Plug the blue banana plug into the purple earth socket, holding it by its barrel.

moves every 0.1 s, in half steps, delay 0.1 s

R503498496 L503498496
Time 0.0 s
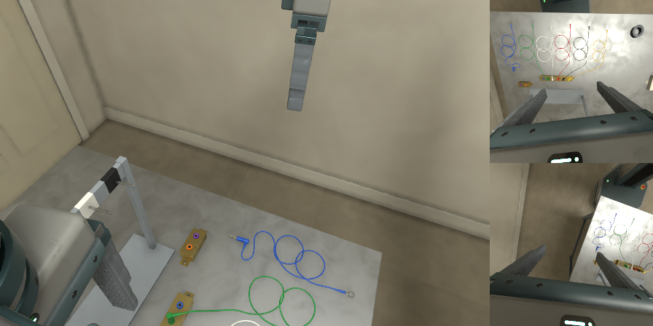C547 R529580375500600500477500403128e615515373 L470583263500600500477500403128e486528180

R501492497 L503492496
R501478497e494482501 L501478497e500484504
R501458497e494462501 L501460497e500466504
R503442496e496446500 L501442497e500450504
R503434496e495442498 L503436496e500444504
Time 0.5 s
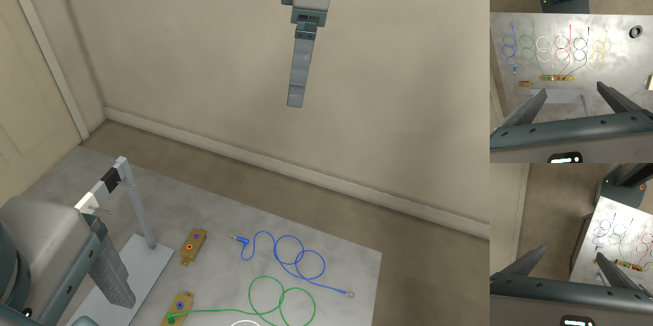C547 R529576375500600500476500403128e615510373 L470579263500600500477500403128e487523180

R503436496e495442498 L503436496e501446506
R501446497e494446501 L503448496e500450504
R502464499e495458503 L502466499e497462504
L501484497e496480502
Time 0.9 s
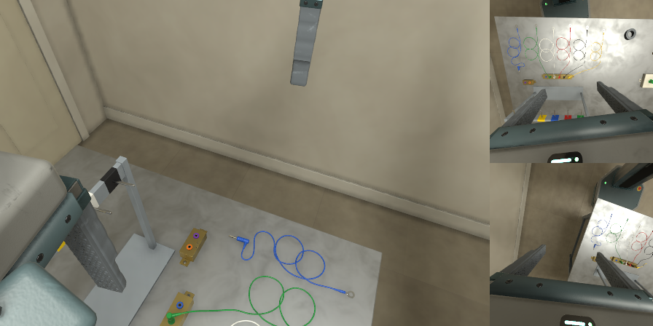C547 R529566375500600500476500403128e614501373 L470569263500600500477500403128e487514180

hold
hold
hold
hold
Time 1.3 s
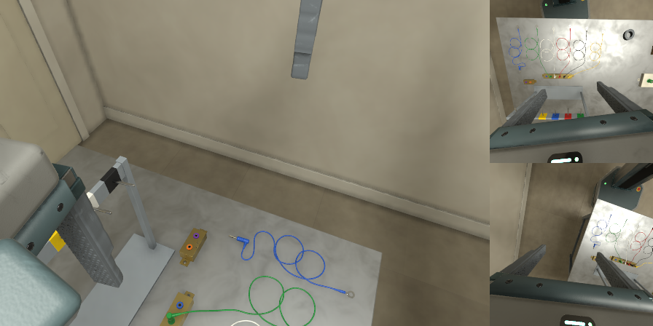C547 R529566375500600500476500403128e615500373 L470568263500600500477500403128e486513180

R496516488503500505500
R490538480504500512483
R478570469505502520500
R467590461507502528482
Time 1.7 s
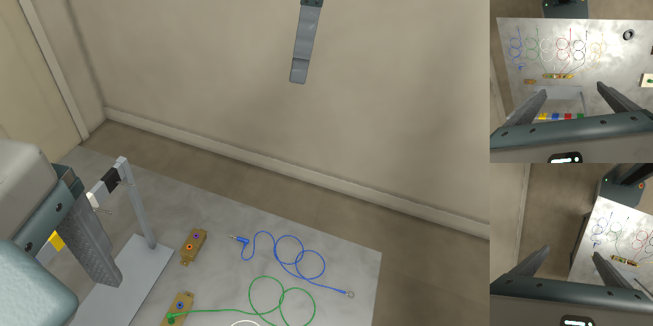C547 R527571373495600502476500403111e616502375 L470568263500600500477500403128e486513180

R459604454510504533500
R453608450510504538483
R451606446510504538500
R451604446508502538482 L503498496
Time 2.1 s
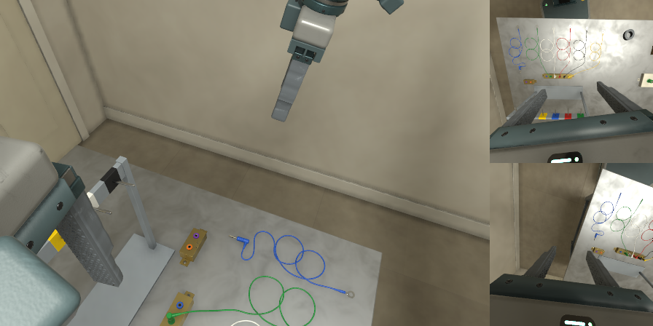C547 R519589366476597508473502404076e618509379 L470568263500600500477500403128e486513180

R451602446509502540500e476548523
R453602445509502540483e464554527
R455598446510502538500e452562529
R460596446509502536483e438570529
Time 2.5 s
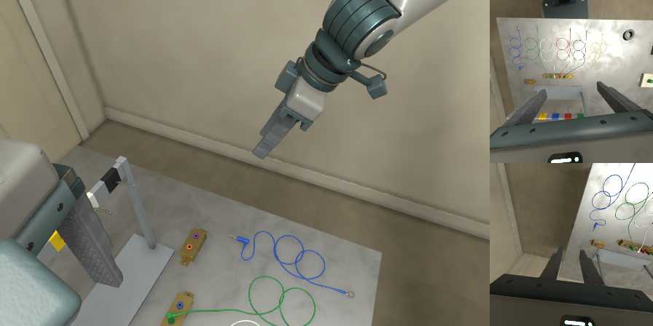C547 R511607357456589515472502404041e612517383 L470568263500600500477500403128e486513180

R463592449508502534500e427566523
R466590450508502534500e414556516
R470586450507502532500e398548506
R475586450507502532500e383552498
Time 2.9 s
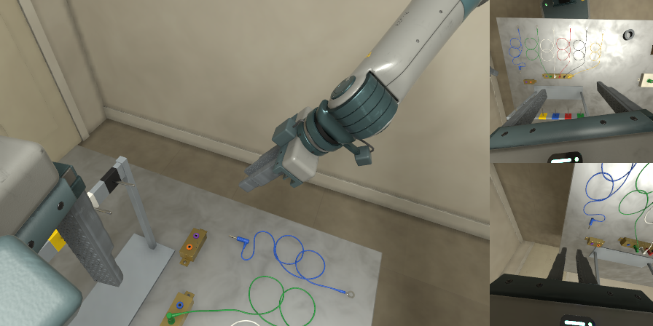C547 R505623350441578520470502405024e598526386 L470568263500600500477500403128e486513180

R479586450506502530500e373560492
R487588448506500526500e374574489
R497586450504500521500e369570476
R504570458503500514500e389552475
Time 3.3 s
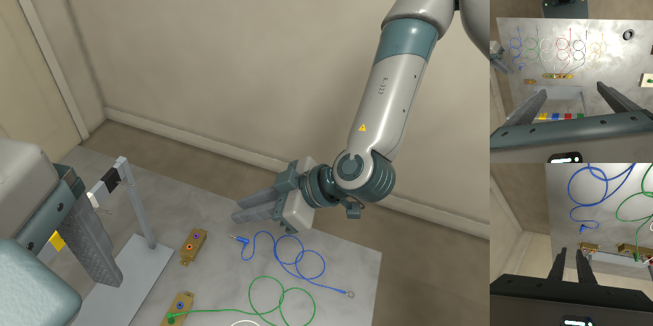C547 R502638342431568524468501405024e577537384 L470568263500600500477500403128e486513180

R508548467e410526471
R508524480e448510481
R506510490e475502490
Re492498497
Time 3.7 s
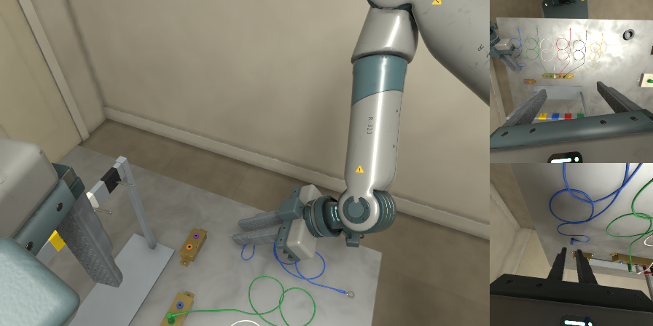C547 R503644338428565524468500405024e566541380 L470568263500600500477500403128e486513180

hold
hold
hold
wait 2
R503496496
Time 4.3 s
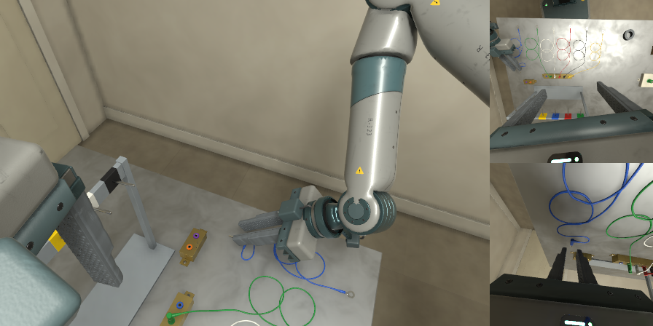C547 R503644338428566524468500405024e566540380 L470568263500600500477500403128e486513180

hold
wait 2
R502504499e485494492
R502510499e472492485
R503518501500498500500e451482469
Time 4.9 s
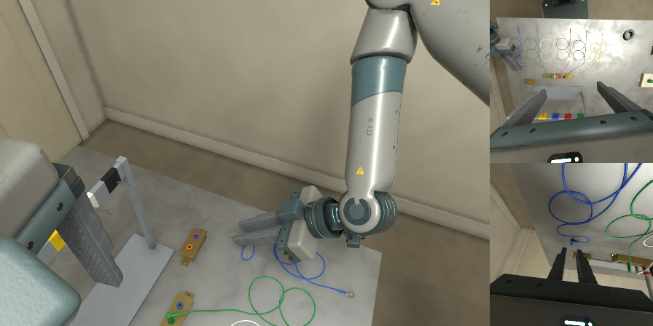C547 R503645338428565524468500405024e564540379 L470568263500600500477500403128e486513180

R502522499e434476457
R502520499e432476454
R502512499e445480461
Re468488476
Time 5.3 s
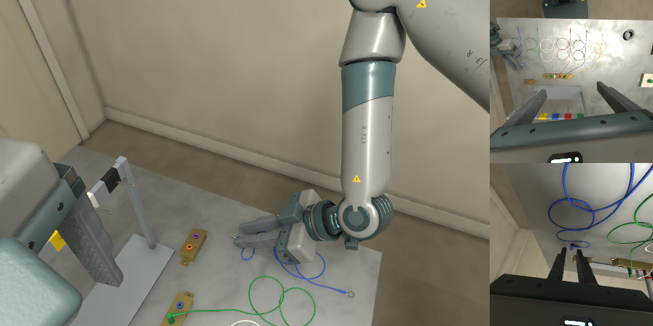C547 R503649338428565523469500405024e554536373 L470568263500600500477500403128e486513180

hold
R502498499
hold
R501498497500500500475
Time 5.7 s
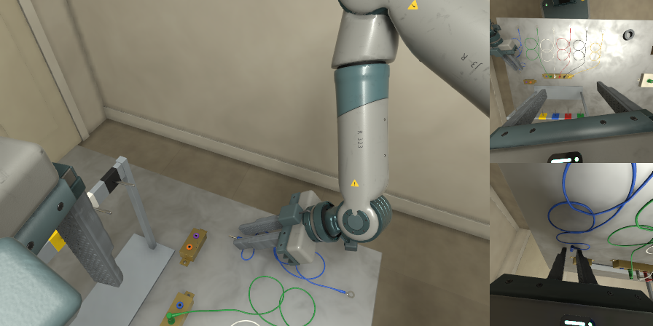C547 R504649338428566523469500405024e552536371 L470568263500600500477500403128e486513180

R501498497
hold
hold
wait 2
R502484499507494496500e510488502
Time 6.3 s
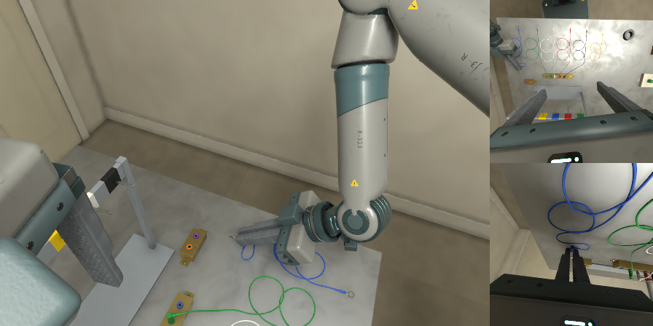C547 R503649338428566523469500405007e552536372 L470568263500600500477500403128e486513180

R502472499515484495500e521476505
R500458500532466488500e537462511
R500456500546450484500e544454512
R497458499557440480500e540454509
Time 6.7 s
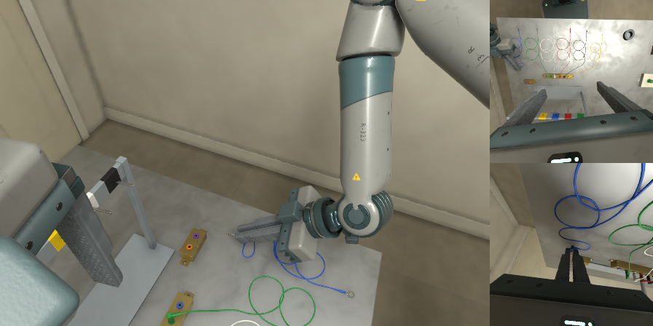C547 R503645338428566522481511403007e558530373 L470568263500600500477500403128e486513180

R496464500561436478500e536458504
R493470499561434478500e529458499
R490474498563434478500e521460498
R490476498563434478500e513460491
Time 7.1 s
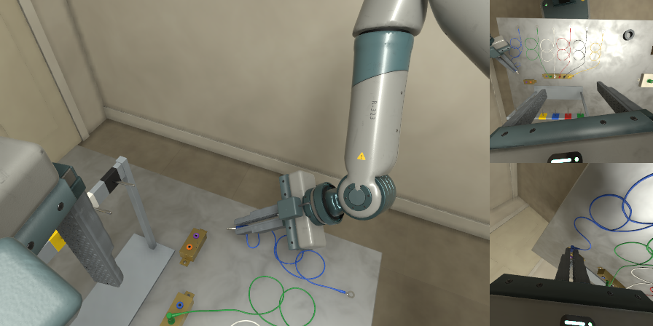C547 R502639339429568518520544412007e563523374 L470568263500600500477500403128e486513180

R489478496563434478500e504462487
R489480496562434476500e500462482
R488482495562434476500e494464479
R487484493561434478500e488466477
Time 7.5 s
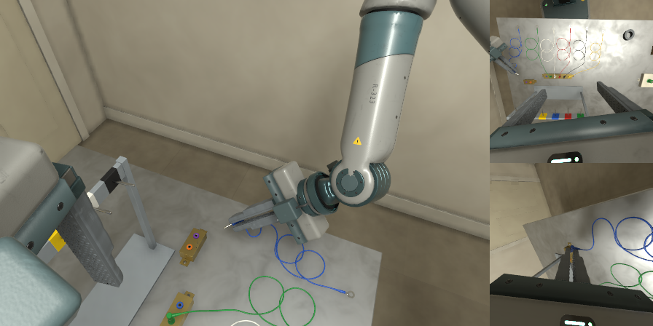C547 R500636339432572517556565448007e564517371 L470568263500600500477500403128e486513180

R485486492561432478500e481470471
R484488490561432478500e477472471
R484488490563432478500e474474471
R485492487563434478500e466478468
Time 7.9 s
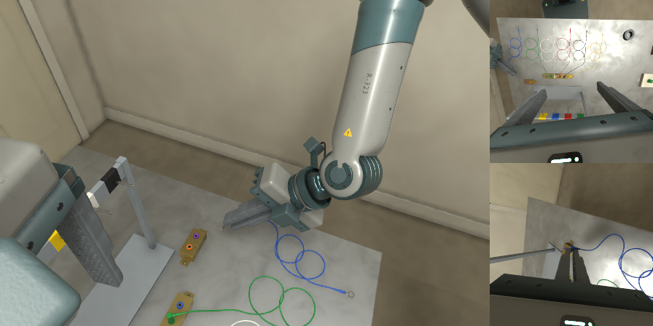C547 R498634337436575516575566498007e561512367 L470568263500600500477500403128e486513180

R483494488563434478500e462482465
R482496487561434478500e461486466
R482498487561434478500e461490466
R481502485561432478500e460496469
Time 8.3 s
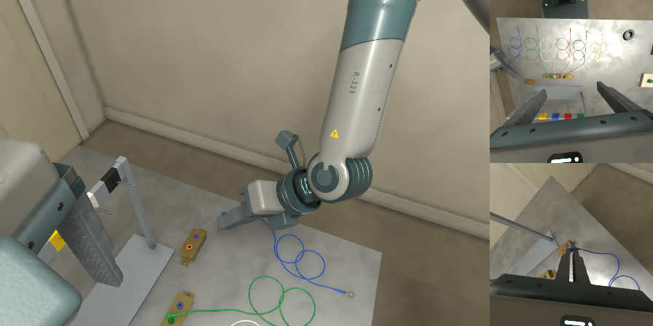C547 R494633336439577519574547549007e555509361 L470568263500600500477500403128e486513180

R482504487561434478500e462506474
R483508488556438478500e468516485
R484510490551446481500e473524496
R486512494538460486500e478526500
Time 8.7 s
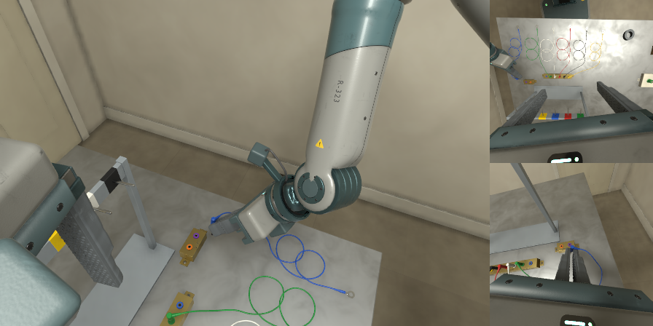C547 R491635334441577523552515584007e550510358 L470568263500600500477500403128e486513180

R488510495525474492500e483524502
hold
R499500498504494500500
R502498499
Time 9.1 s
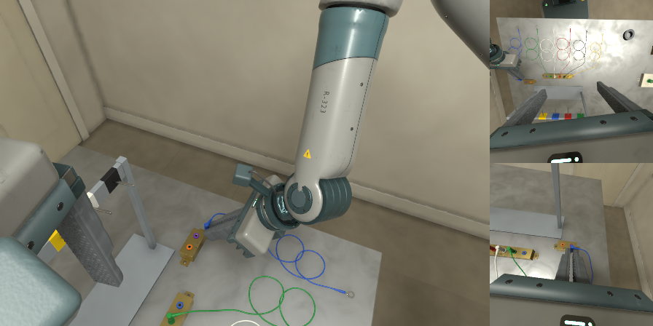C547 R489637334441577525540500592007e548513358 L470568263500600500477500403128e486513180

R502498499
hold
hold
R499498498
R496498500e500508504
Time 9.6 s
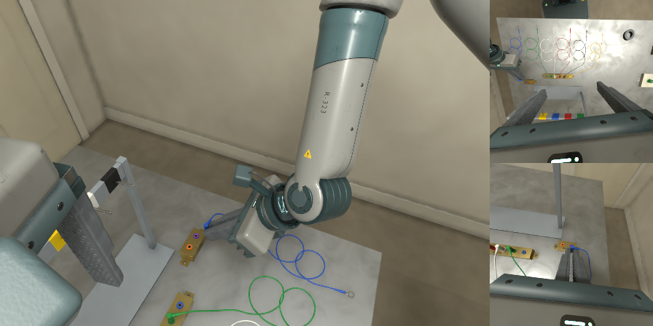C547 R489637334441577525539500592007e548513359 L470568263500600500477500403128e486513180

R492498502e503512510
R488498504e509518518
R488498504e509518518
R488498504e509520518
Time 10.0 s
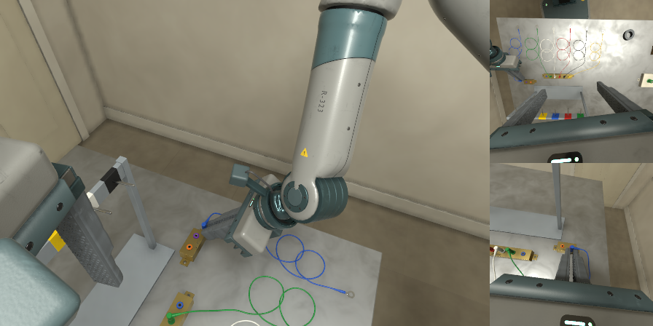C547 R487637334441577525539500592007e550515361 L470568263500600500477500403128e486513180

R487498502501500502500e505520515
R487498502e506522517
R488500504e506524517
R488502504e504524516
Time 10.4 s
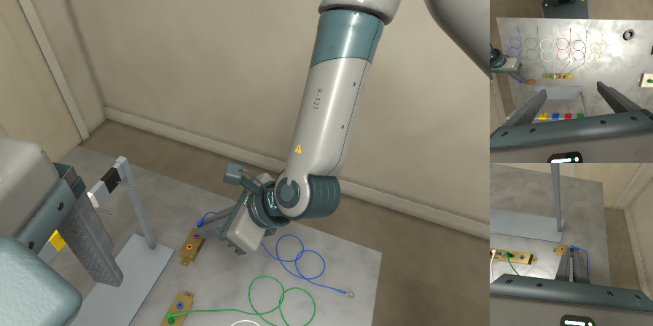C547 R485637335441576525539500592007e551518364 L470568263500600500477500403128e486513180

R490504503e504526516
R492506502501498502500e503528514
R496508500e503528514
R497512499e497524508
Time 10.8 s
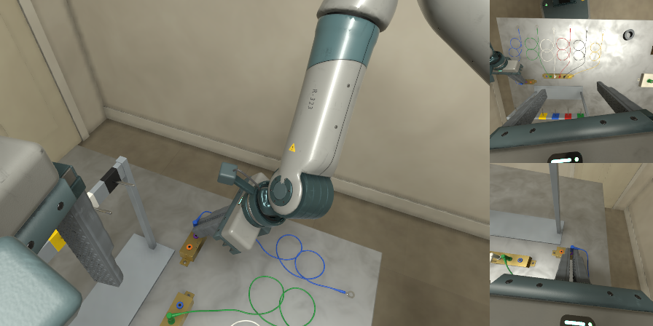C547 R483638336440576525539500592007e552523367 L470568263500600500477500403128e486513180

R499512498e493520504
R501512497e491516500
R503512496e491514500
R503512496e491514500
